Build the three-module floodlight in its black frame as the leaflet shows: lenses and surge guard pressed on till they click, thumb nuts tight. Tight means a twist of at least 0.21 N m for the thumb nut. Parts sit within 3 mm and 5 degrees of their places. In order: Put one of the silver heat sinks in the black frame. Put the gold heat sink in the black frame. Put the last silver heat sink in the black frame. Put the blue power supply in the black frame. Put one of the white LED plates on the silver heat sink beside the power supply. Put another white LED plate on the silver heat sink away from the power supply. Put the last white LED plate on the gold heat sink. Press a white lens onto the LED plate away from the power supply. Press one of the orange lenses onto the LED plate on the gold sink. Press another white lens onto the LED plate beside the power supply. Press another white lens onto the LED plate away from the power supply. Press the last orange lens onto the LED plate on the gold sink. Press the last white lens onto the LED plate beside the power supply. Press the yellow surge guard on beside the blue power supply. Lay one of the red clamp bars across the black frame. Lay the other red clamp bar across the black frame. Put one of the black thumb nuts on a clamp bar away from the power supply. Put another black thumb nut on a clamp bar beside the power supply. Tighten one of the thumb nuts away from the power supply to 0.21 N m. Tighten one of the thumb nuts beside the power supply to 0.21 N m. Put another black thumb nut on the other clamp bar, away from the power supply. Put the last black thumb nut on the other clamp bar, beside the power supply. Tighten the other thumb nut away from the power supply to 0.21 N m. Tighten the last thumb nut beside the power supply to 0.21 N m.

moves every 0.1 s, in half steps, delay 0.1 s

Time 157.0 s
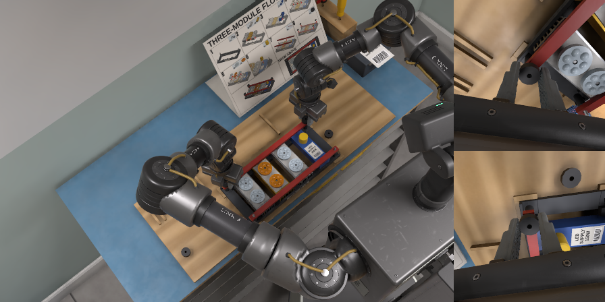C564 R533856447500600500562500422025e585762463 L469857395500600500587500451027e443752353

R498500496500618500500e500506502 L500500500500618500500
R498500498500616500500e498496498 L500500500500616500500e498506498
R498500498500618500500e500500502 L500500500500618500500
R498500498500618500500 L500500500500618498500
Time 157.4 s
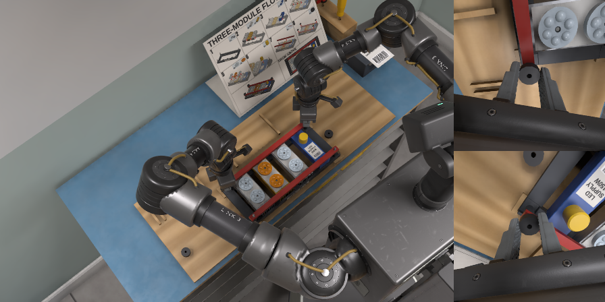C564 R533856447500600500484500401025e585762463 L469857395500600500522500403027e443752353

R498500498500612500500 L500500500500612500500
R498500498500572500500e500514502 L500500500500572500500
R498500500500528500500 L500500500500530500500
hold
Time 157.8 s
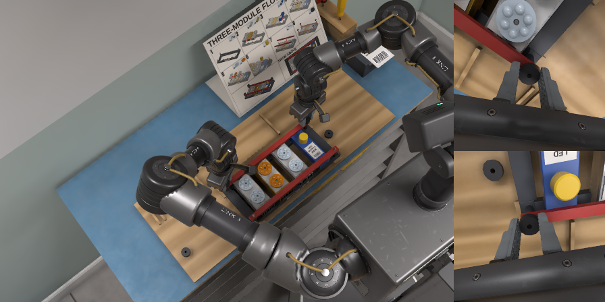C564 R533856447500600499424500435025e586765464 L469857395500600500454500411027e443751353

hold
R498500500500496500510 L500500500500494500510
R498500500500486500500 L500500500500484500508
R498500500500448500500 L500500500500448500500
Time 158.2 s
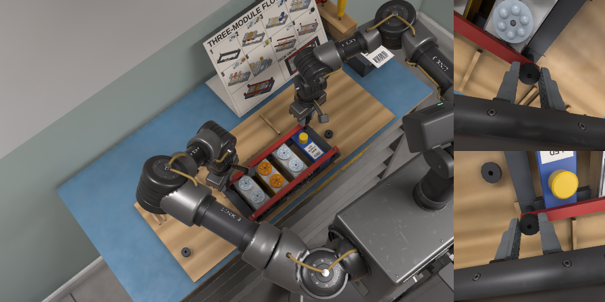C564 R533856447500600499423500437025e587765464 L469857395500600500452500412032e443751353

R500500498500408500500e494480497 L500500500500410500500
R500498498500386500500 L500498500500386500500
R502498500500384500500e491470495 L500500498500384500500e495514494
R500498502500382500500 L500500498500382500500
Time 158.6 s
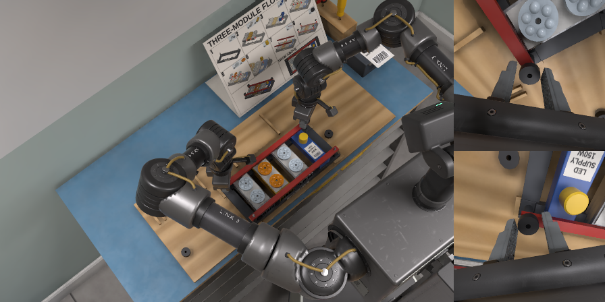C564 R533856447500600499466500406035e585762463 L469857395500600500503500400035e442753352

R502500500500384500500 L500500500500382500500
R500500500500382500500e491474493 L502500500500382500500
R500500500500382500500 L500500500500382500500
R500500500500382500500 L500500500500382500500e498514496
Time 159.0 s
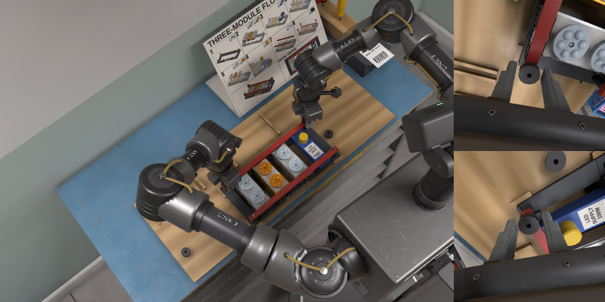C564 R533856447500600500546500411035e584757462 L469857395500600500576500435035e441756351

R502500500500382500500e489472489 L500500500500382500500
R500498500500382502500 L500498500500382502500
R500498500500382502500 L500498500500382502500
R500500500500384500500 L502500500500382500500
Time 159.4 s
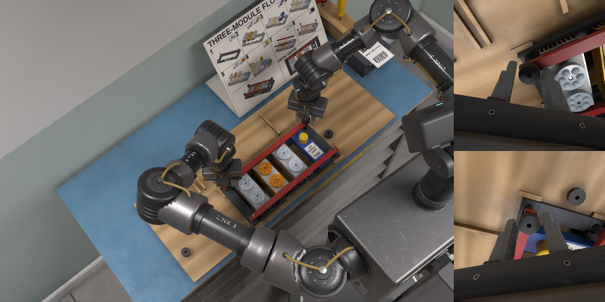C564 R533856447500600500596500473035e581751460 L469856395500600500599500511035e440759350

R500500500500382500500e493488493 L502502500500382500500e496512498
R500500500500384500500 L500502500500382500500
R502500500500382500500e500500500 L500500500500382500500
R502500500500382500500e504508504 L500498500500382500500e498502502
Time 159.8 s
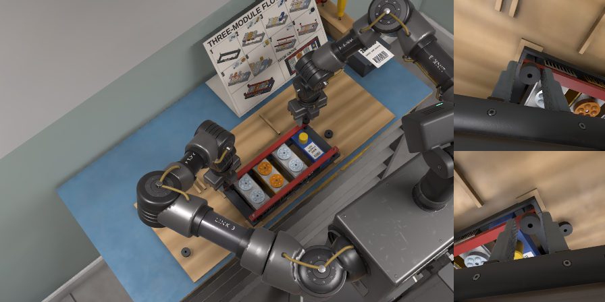C564 R533856447500600500585500552035e580748458 L469857395500600500559500581035e440762349

R500500500500384500500 L500498500500384500500e502492502
R500500500500384500500e502502502 L502500500500384500500
R500498498500384500500 L502500498500382500500
R500498500500384500500e502502504 L500500500500382500500e500500502
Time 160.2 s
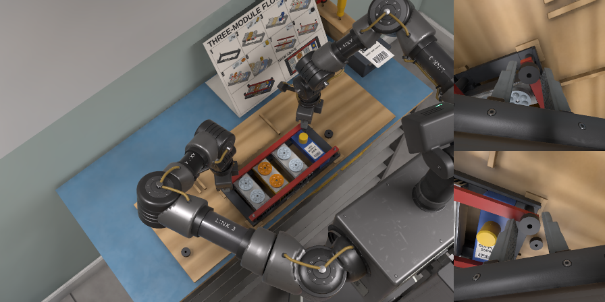C564 R533856447500600500519500598035e580748458 L469857395500600500481500598035e440762349

R500502498500382500500 L500502500500382500500e500494502
R500500500500382500500e504504504 L500498500500384500500
R500500500500380500500 L500498500500382500500
R502500500500382500500e504504504 L500500500500382500500e500500500
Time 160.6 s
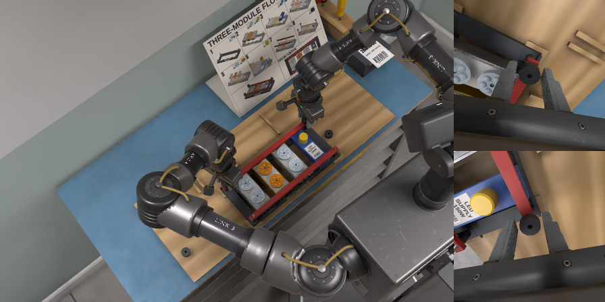C564 R533856447500600500441500581035e580748458 L469857395500600500415500552035e440762349

R500498500500384500500 L500500500500382500500e502490504
R500500500500384500500e498490496 L500500500500384500500
R500500500500392500465 L502500500500392500465
R500500500500432500500 L500500498500432500500
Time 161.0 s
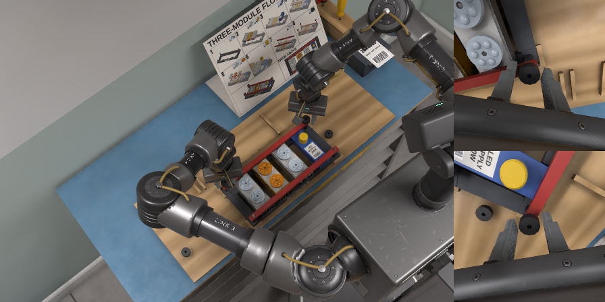C564 R533856447500600500401500512035e580747458 L469856395500600500404500473035e440762349

R500498500500484500500 L500500498500484500500
R500500500500546500500 L500500500500546498500
R500500500500592500500 L500500500500590498500e502482504
R500500500500614500500 L500500500500614500500
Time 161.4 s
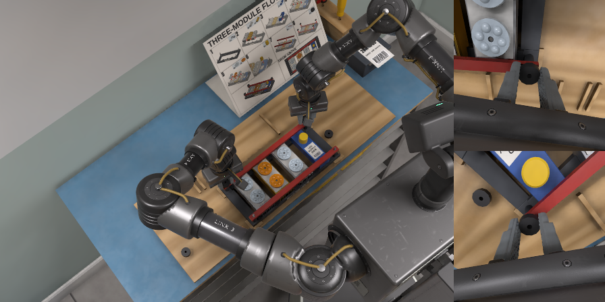C564 R533856447500600500400500494026e579747458 L469857395500600500410500456026e439764348

R500500500500620500500 L500500500500618500500
R500500500500618500500 L500500500500618500500
R500500500498618500500 L500500500500618500500
R500500500498616500500 L500500500500618500500e507482509
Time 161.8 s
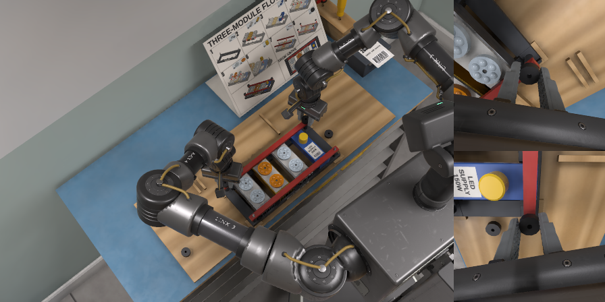C564 R533856447500600500427500569026e582752460 L469857395500600500406500535026e440760349

R502500498500618500500e511524509 L500500500500618500500
R502500498500618500500 L502500500500618500500
R502500498500618500500 L502500500500618500500
R502500498500618500500 L502500500500618500500
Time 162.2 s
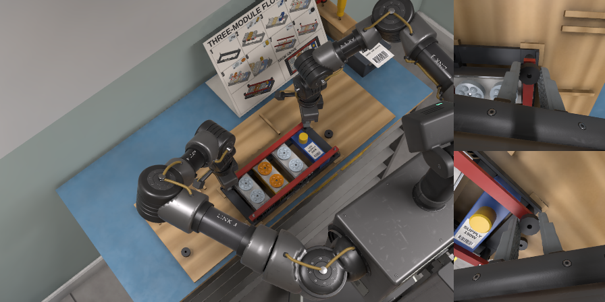C564 R533856447500600500501500600026e584757462 L469857395500600500462500592026e441757351

R502500498500618500500 L502500500500618500500e507482509
R502500498500618500500e504516504 L502500500500618500500
R502500498500618500500e498498498 L502500500500618500500
R502500496500618500500 L502500500500618500500
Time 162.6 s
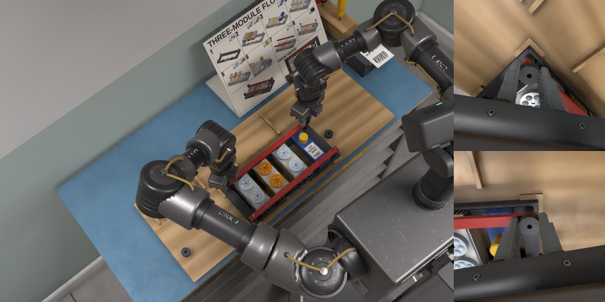C564 R533856447500600500574500568026e586762464 L469857395500600500541500591026e442754352

R500500496500618500500e498498500 L502500500500618500500
R500500496498618500500e498502500 L500500500500618500500e500502500
R500500496498616500500e498496498 L500500500500618500500
R500500496498618500500e500498500 L500500500500618500500
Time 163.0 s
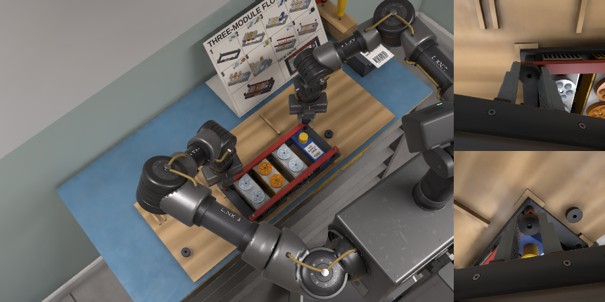C564 R533856447500600501600500492026e585762463 L469857395500600500595500531026e443752353

R500500496500618500500 L500500500500618500500e495506494
R500500496500618500500e500500502 L500500500500618500500
R500500496500618500500 L500500500500618498500
R498500496500618502500e500494500 L500500500500618498500e495504494
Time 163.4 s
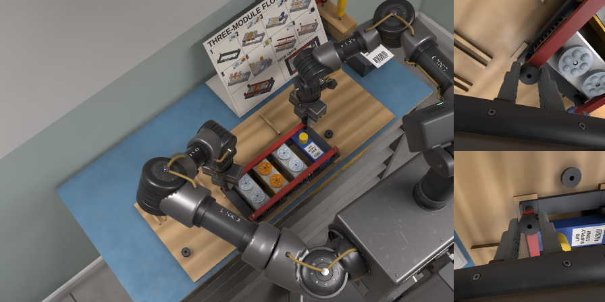C564 R533856447501600500561500421026e585763463 L469857395499600500587500451026e443752353

R498500496500618502500e500500500 L500500500500618500500
R498500498500616500500e500494500 L500500500500616500500e500502502
R498500498498618500500e502500502 L500500500500618500500e505488506
R498500498500618502500 L500500500500618500500
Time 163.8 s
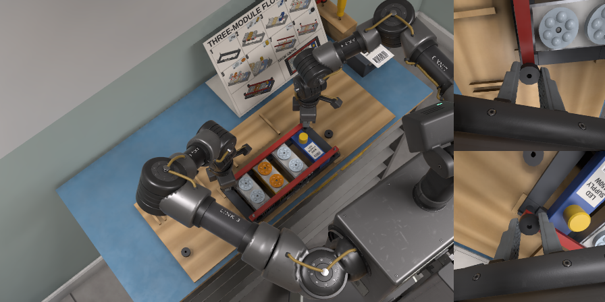C564 R533856447501600500484500401026e585762463 L469857395500600500524500403025e443752353

R498500498500612502500 L500500500500612500500
R498500498500572502500 L500500500500572500500
R498500498498530500500
hold
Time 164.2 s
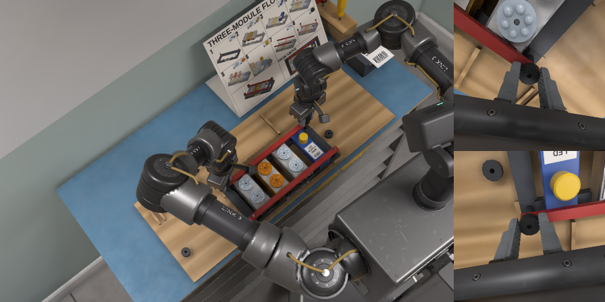C564 R533857447500600500423500436026e586765464 L469857395500600500455500411025e444750354

L500500500500500500500
R498500498500498502500
hold
hold
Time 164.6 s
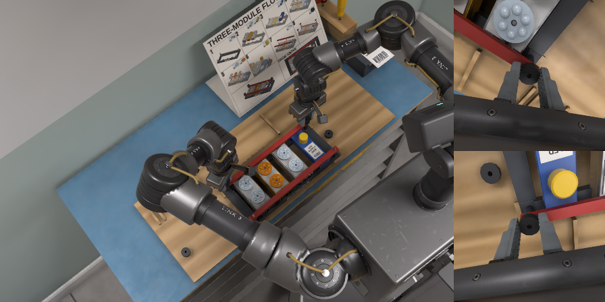C564 R533857447501600500421500438026e586765464 L469857395500600500453500412025e444750354

R498500498500494500510 L500500500500496500510
R498500498500484500509e496492500 L500500500500486500500
R498500498500448500500 L500500500500450500500e500502500
R502498500500410500500 L500498498500412500500
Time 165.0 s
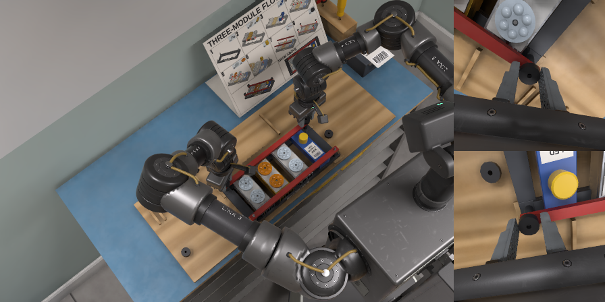C564 R533857447500600500424500435036e586765464 L469857395500600500456500410035e444750354

R502498500498390500500 L500498500500390500500
R502500502500386500500e493476495 L502500500500386500500
R500500502500386500500 L500500500500386500500
R500500500500386500500 L500500498500386500500e495514494
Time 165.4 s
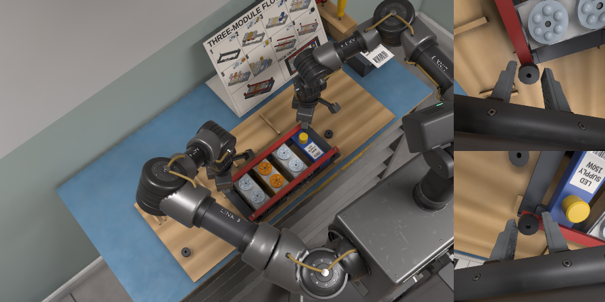C564 R533856447500600500483500402035e585761463 L469857395500600500523500403035e443752353

R500500498500386500500 L500500500500386500500
R500498498500386500500e489470491 L500500500500388500500
R502500500500386500500 L500500500500386500500
R500500502500386500500 L500500500500388500500
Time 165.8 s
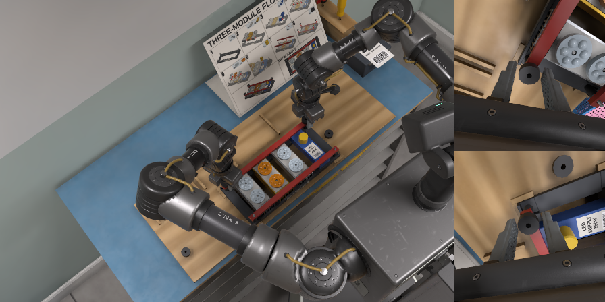C564 R533857447500600500559500419035e583755461 L469857395500600500586500449035e441755351

R500500500500386500500e489476489 L500500500500386502500
R500498500500386500500 L500500500500386502500
R500498500500386500500 L500500500500386500500e498510496
R500500500500386500500e498490496 L502500500500388500500
